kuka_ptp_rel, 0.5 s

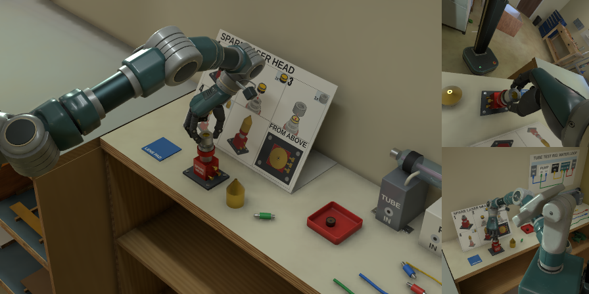R joints -64 140 8 54 -4 89 36, 514 -405 132, 1 0 -100, -47 88 0, 31, tips 15 24 125, 24 69 126, 6 69 126, -10 40 66, -21 39 59. Torso joints 728. Base. Camera -966 -790 1222, 78 18 -59, 24 -97 1

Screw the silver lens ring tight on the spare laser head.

PTP_REL {A1 13.47, A2 -7.36, A3 -7.98, A4 17.04, A5 9.28, A6 -24.87, A7 25.77}
GRIP(12.7)
SET_thumb({thumb_x 4.1, thumb_y 31.5, thumb_z -14.8})
SET_index({index_x -2.6, index_y -11.6, index_z -6.4})
SET_middle({middle_x -1.0, middle_y -11.0, middle_z -7.5})
SET_ring({ring_x 0.0, ring_y 0.0, ring_z -4.6})
SET_little({little_x 0.5, little_y 0.0, little_z -2.8})
